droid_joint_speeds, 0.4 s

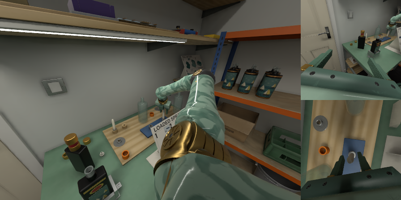R joints 42 109 -72 81 109 -61 96, 226 -770 124, -4 -33 -94, -99 16 -1, 40. L joints 2 47 20 131 -94 70 -71, 415 230 287, 48 -85 -22, -87 -42 -25, 110. Torso joints 312. Base. Head -71 27. Camera 106 -88 578, 29 -84 -45, -94 -33 0

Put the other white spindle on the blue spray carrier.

[0.02, 0.31, 0.49, 0.23, 0.27, -0.67, 0.22, 0.63, 0.00, 0.00, -0.01, 0.00, 0.00, 0.00, 0.00, 0.00, 0.001, 0.000, 0.000, 0.000, 0.00, 0.00]
